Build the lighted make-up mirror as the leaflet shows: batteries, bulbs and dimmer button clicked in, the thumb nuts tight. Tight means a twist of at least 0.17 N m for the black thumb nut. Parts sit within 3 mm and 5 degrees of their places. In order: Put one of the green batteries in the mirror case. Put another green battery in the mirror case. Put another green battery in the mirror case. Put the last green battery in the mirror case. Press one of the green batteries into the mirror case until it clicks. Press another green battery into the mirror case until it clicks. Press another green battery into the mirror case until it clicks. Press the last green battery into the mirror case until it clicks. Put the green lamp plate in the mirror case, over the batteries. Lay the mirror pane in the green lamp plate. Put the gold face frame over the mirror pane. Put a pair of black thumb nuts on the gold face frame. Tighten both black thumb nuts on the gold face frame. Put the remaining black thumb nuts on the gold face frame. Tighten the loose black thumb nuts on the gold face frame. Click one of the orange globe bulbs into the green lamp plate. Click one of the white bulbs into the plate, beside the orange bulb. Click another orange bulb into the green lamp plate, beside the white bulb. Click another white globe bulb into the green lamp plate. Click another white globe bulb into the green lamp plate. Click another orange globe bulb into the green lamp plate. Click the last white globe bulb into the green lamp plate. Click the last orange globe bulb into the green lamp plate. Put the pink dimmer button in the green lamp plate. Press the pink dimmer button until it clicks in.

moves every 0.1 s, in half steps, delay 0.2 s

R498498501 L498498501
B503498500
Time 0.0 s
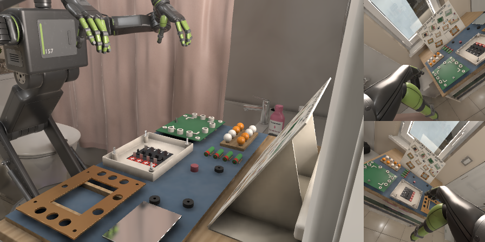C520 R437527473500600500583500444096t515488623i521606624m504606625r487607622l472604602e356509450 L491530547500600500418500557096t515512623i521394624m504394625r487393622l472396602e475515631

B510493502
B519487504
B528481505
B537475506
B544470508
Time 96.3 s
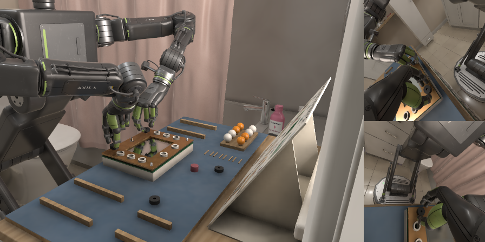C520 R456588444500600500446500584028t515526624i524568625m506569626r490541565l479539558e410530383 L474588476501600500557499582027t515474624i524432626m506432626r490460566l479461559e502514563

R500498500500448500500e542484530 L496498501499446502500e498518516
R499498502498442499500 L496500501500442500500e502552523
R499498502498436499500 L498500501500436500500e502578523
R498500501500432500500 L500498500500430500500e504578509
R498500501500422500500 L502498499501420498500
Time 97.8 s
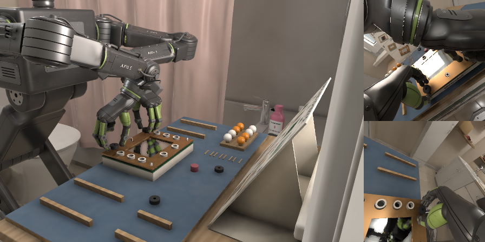C520 R456590444500600500416500446028t515526624i524568625m506569626r490541566l478539559e435518406 L473590476500600500417500556027t515474624i524432626m506432626r490460566l479461559e503533548

Rt500501500i500499500m500498500 Li500502500m500502500
R496498499t500505500i500495500m500494500 Lt500496501i500505500m500505500
L498498499500502500500
R498498499500504500500t500503500i500498500m500498499 L498498499500504500500t500495500
R498498499500508500500t501508498i499497499m500497498r500500498l501501499 L496498501500508500500t500497499i499503499m500502499r500500499
R496498499500518500500t501514496i499494498m500494497r500500497l501500497 L496498501500518500500r500499500
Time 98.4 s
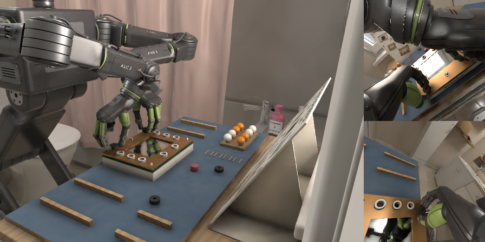C520 R456590444500600500416500446021t515528624i524564626m506564626r490541566l478539559e434519405 L473590476500600500418500557021t515472625i524435626m506435626r490460566l479461559e503534548

R496498499500532500500t502516495i499493497m500493497l501500497 L498498501500532500500m501502499r500499500
R496498499500556500500t502517495i499492498m499492498r500500497l501500497e488506484 L498498501500556500500i500503499r500500501
R496498499501584498500r500500497 L496498501500584500500t500498500
R496496499500596500500r500500497l500500498 L496498501502596501500t501492498i499506499m500504499r500500498l500500499e488456580
R496496499500590500500m500494497r500500497l500500498 L496498499500592500500t501486496i499509498m499507498r500500497l501500497e491442549
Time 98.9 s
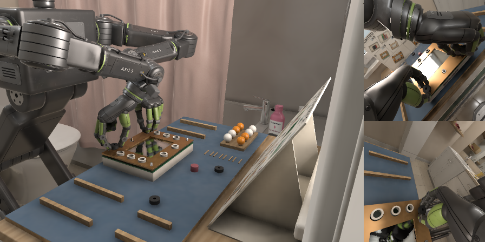C520 R456590444500600500403500478017t514530624i524563625m506562625r490540562l479539556e431521401 L473590476500600500442500581019t515470624i524435626m507437625r490460566l479461559e502529562

R496498499500582500500t502513496i499495498m500496498l500500498 L496498499499584502500t501486496i499510497m499508497r500500497
R496498499500574500500t502510497i499497499m500497498r500501497l500501498 L496496501499572502500t501488496i499508497m500506497r500500497l501499497
R496496499500566500500t503509498m500497499l500501498e464502465 L496496499498562499500t502491497i499506498m500504498r500500497
R496496499500560500500t503510497 L496496499498558499500t502493498i499505499m500503499r500500497l500500498
R496496501501560498500t503514496i499494498m500494498r499501499l500501499 L496496499500560500500t502492498r500500497l500500498
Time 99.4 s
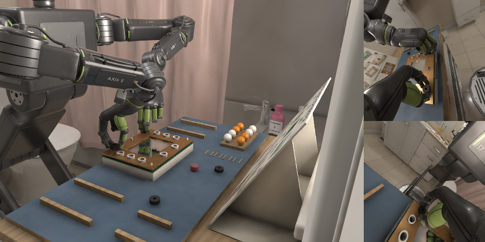C520 R457590444500600500412500547018t514530624i523563625m506562625r490540559l479540553e423523393 L474590476500600501509499600016t515468624i524436625m506437625r490460563l479461556e501518569

R496496501501562498500r499501499e453496466 L496496499500562500500t502490497i499506498m500504498l500500498e506532487
R494496500500566500500t503515496l500501499 L496498499500566500500r500499497l500499498e507566489
R496496501500572500500r500501499 L496498501500572500500t500490497l500499498
R496496501500586500500 L496496501500586500500t500488497
R496496501501598498500e427478465 L496496501502600501500t501485496i499508498m500505498r499499499l500499499
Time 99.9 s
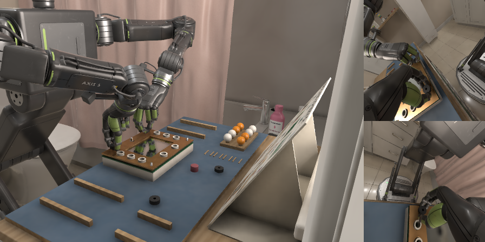C520 R456590444500600499452501588017t514530624i523562625m506562625r490542557l478541551e412522385 L474590476500600500561500579017t516469624i524436625m506438624r490460559l479460553e502521565

R496496501501600498500 L496498501502600501500t501484495m500506498
R496496501500596500500t503513497i500495499e447448483 L496498501500596500500r500499499l500499499
R495496503500580500500 L496498501500580500500t501487496m500504499r500499499
R497496503501562498500t503511497e490442506 L498498501501562498500t501489497i499506499m500503499
R497496503501552498500t503509498i499496499m500495498e498456508 L498498501501552498500t500490497i499504498m500502499r500499499
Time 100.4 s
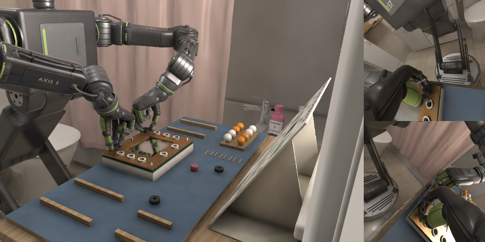C520 R456590443500600499534501594017t514531624i523563625m506563625r490543556l478542551e395515377 L474590476500600500600500505016t516469624i524437625m506439624r490458557l478458551e504528547

R495496505500548500500t503506498i499497499m500496498e492490500 L498498501501548498500t500492498i499504499m500501500
R495496505500552500500t502505499i499498500m500497499l500500501e478538488 L498498501501552498500t499494499i499503499m501500500r500499500e492488452
R495496505500560500500t502504499i500499500r500500502l501499502e474574482 L498498501501560498500t500492498m500501499r500500501l500500501
R498496501498568499500t502506498i500498499m500495498e483590487 L498500501501566498500t499493498m500501499
R498498499498576499500t502505499m500495498 L498500501501574498500t499494498i499503499m500500499l501501501
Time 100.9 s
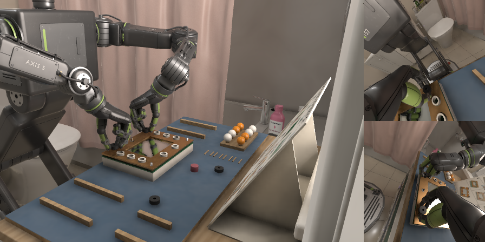C520 R456590444499600500576501565018t514531624i524563625m506564625r490543556l478542551e392510376 L473590476499600500589500454018t516470624i524437625m506438625r490457556l478458551e503527533

R498498501499588498500i499497499m500493498 L499500502501586498500t499493498r500501501l501501501
R499496502499594498500t501507498i499495499m500492497 L500500500501594498500t499490498i499505499m500502500e480456443
R499496502499588498500t501513496i498492498m500489496 L498498499499586498500t499485496i499508498m500505499
R498496501498572499500t501512496i499494498m500491496r500500499l500501499 L498498501499570498500t499484495i499510497m500506498r499499499l500499499e486472467
R498496501498550499500t501510497m500492497r500500498 L499500502501550498500t499487496i499509497m500505498
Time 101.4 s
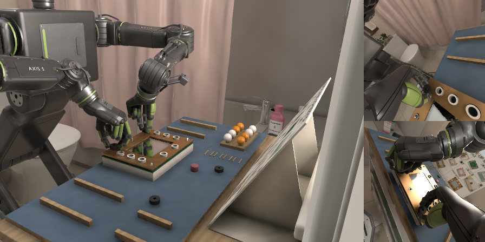C520 R456590444500600500599500488017t516531624i524563625m506564625r490542558l479541553e400530379 L473590475499600500527500404017t517469624i524435626m506437625r490458558l479459552e498521517

R498496501498532499500t500509498i499495499m500493497r500501498 L499500502501532498500t498491497i499507498m500503499
Rl500500499 L499498502499516498500t498494498i499505498m500502499r500499499
R498496501500504500500t500509498 Lt498495499i499504499m500501500
Rt499507498i499496499m500494498 Lr500500501
Rt499504499i499498499m500496498 Lt499492498i499506499m500503499r500501501
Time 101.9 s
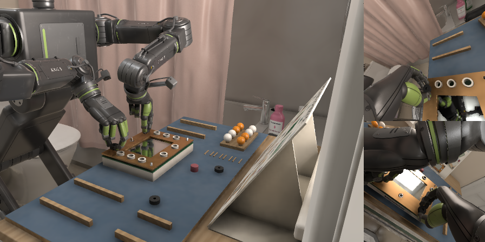C520 R456590444500600500590500456017t516531624i524563626m506564625r490543557l478541551e408533383 L473590476500600500494500400017t516469624i524436625m506438625r490457557l478458551e497519514

Rt499502499r500499501l500500501 Lt500493498m500503499r500501500
Rt499502499i500499499m500496498r500499502l501500502 Lt500495498i499504499m500502499r500500499
Rr500499503l501499503 Lt500496499m500501500r500500501l500501501
Rt499506499i499497499m499494498 L499500502t500497499i499503499l501501502
Rt500510498i499494499m499492497l500500501 Lt500494499i499505499r500501502
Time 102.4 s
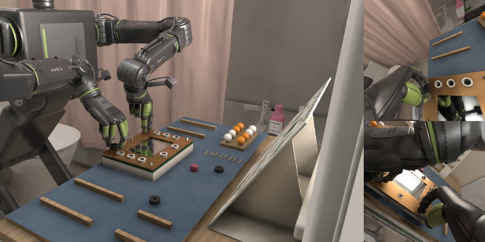C520 R456590444500600500589500455018t516531624i524564625m507564625r490542557l478541552e408534383 L473590476500600500494500400017t515469624i524436626m506437625r490458557l478458551e497519514

Rt500515496i499492498m499489496r500500499l500501499 Lt500492498m500503499r500500501
Rt500513496m500490496r500501497l500501498 Lt500491498i499506499r500499499l500499499
Rt500510497i499494498m500493497r500500498 Lt500493498i499505499r500500498
R498494501500488500500t500504499i499498500m500497499r499500500l500499500 L499498502500490500500t500497499i500502499m500501499r500500499
R498494501500472500500t500499500i500501500m500501500r500500502l500500501 L499496502500472500500t500501500i500499500m500499500r500501501l500501501
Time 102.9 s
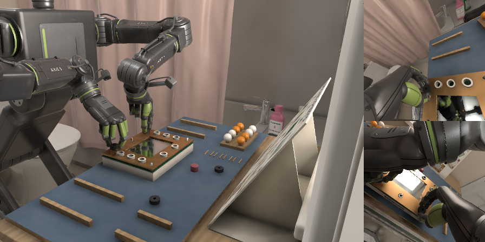C520 R456590444500600500590500456016t516532624i524563625m506563625r490543558l478541552e408533383 L473590476500600500494500400017t515469624i524436626m506437625r490457558l478459552e497519515

R498492501500444500500t500497500i500503500m500503500r500500502e444470470 L499494502500444500500t500503500i500497500m500497500e508506517
R499490502500412500500t499495500i500504500m500504500l500500501e416456460 L499490502498414499500t501504500i500495500m500495500
R498490501500402500500m500504500e414456466 L499490502498404499500m500496500
R499494502500408500500i500502500m500502500r500499501l500500501 L499494502500410500500r500500502l501500502
R499498502502416501500r500498503l501498503e469446493 L501498504500416500500t500501500r500502503l501501504e517510550
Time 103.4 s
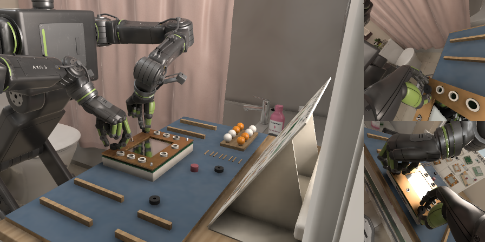C520 R455589444500600500600500504024t516528624i524567626m506567626r490542559l478541553e397528377 L473589475501600500543499410025t515473624i524432626m506433625r490458559l478459553e499520519

R501498502502426501500t499499500r500498503l501499504 L501498504499428502500i499501500r500502504
R502496501502436499500r500498503l500500503e498472501 L501498504498438501500r500502503l500501504e510502548
R500496500502440501500r500500502l500500502e509472505 L499498502498442499500r500500502
R500496500500440500500i499500500r500500502l500500502e515490504 L499498502500442500500r500500502
R501498502501438498500r500500502e514534502 L497498503500438500500l500500501
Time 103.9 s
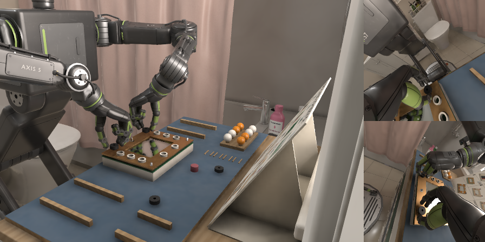C520 R456588444499600500574500568028t515526624i524568626m506569626r490539563l478540557e389517375 L474589476500600500591500459027t515474624i523432626m506432625r490461563l479461558e503522532

R499500504500434500500r500500502e515564498 L499498504498436499500r500500502
R498498501500430500500l501499501e523570506 L499498502498432499500
R498498501502414501500 L499496502498416499500r500499501
R498500501502400501500 L499498504500402500500e494484583
R501498502501400498500 L499498504498400501500
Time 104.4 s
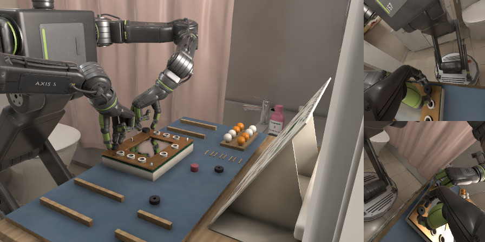C520 R456588443500600499521501598028t515526624i523568626m506569626r490540566l479539560e393525376 L474589476501600500598499519027t515474624i523432626m506432625r490460566l478461559e504521547

R499498502500406500500 L498496501498406501500e488454553
R498498501500420500500 L496496501498422501500
R498500499500436500500 L496496499498438499500e490446508
R499500498498446499500 L496498499500446500500e493462504
R498498499498448499500e540490528 L496496499499448502500e495494509
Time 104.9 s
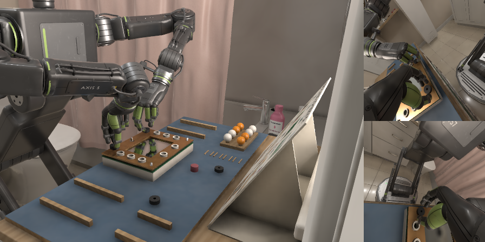C520 R456588444500600501437499578028t515526624i523568626m506569626r490540566l479539560e414530386 L474589477501600500548500588027t515474624i523432626m506432625r490460566l478461559e501509564

R499498502500446500500e542484530 L496498501499444502500e500536523
R499500502500440500500 L498500501500440500500e503566528
R500498500498436499500 L499500502501434498500e503584519
R498498501500432500500 L500498500501428498500
R498500501500418500500e540468542 L501498498500416500500
